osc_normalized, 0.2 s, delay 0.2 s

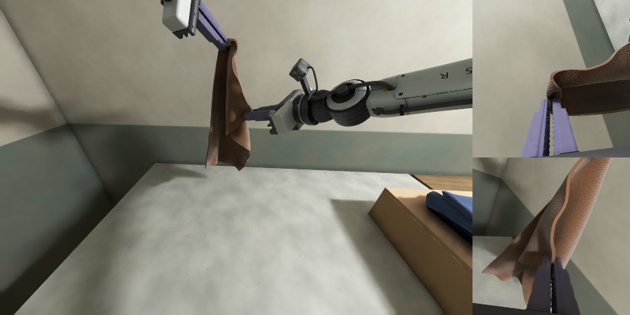R 636 15 1217, 68 67 -29, 73 -59 33, 3. L 694 104 1402, 80 -39 -47, -47 10 -88, 6. Base. Head 6 32. Camera 159 9 1357, 85 8 -52, 10 -100 0

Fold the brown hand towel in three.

[0.039, -0.102, 0.051, -0.155, -0.065, 0.025, 0.98, 0.009, 0.028, -0.032, -0.041, -0.007, -0.011, 0.89, 0.000, 0.000, 0.000, 0.000, 0.000]
